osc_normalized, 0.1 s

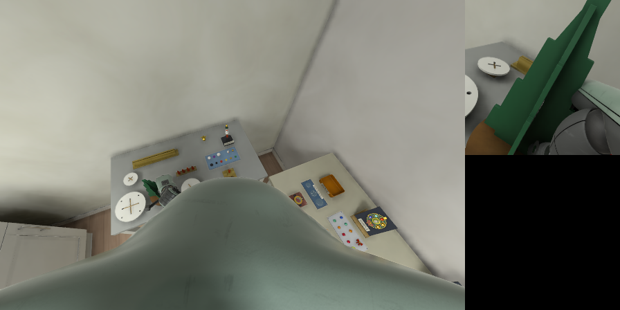R 363 384 859, 0 23 -97, 90 43 10, 0, tips 24 49 148, 30 67 151, 8 66 149, -13 51 67. Base. Camera 96 -2 1728, 49 0 -87, -1 -100 0

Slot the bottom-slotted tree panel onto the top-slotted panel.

[-0.007, -0.001, -0.005, -0.004, 0.011, -0.029, 1.00, 0.000, 0.000, 0.000, 0.000, 0.000, 0.000, 0.000, 0.000, 0.000, 0.000, 0.000, 0.000, 0.000, 0.000, 0.000]
